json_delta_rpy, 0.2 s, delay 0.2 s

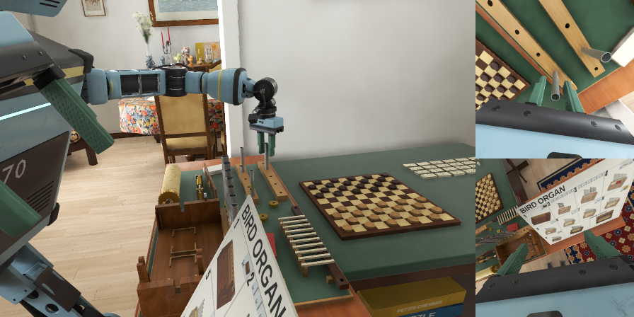R 402 -294 365, 49 11 -87, 3 -99 -11, 110. L 571 476 101, 0 0 -100, -74 67 0, 34. Base. Camera 561 -511 453, -8 93 -36, 100 7 -5

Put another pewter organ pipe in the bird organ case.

{"left": {"grip": 0.00}}
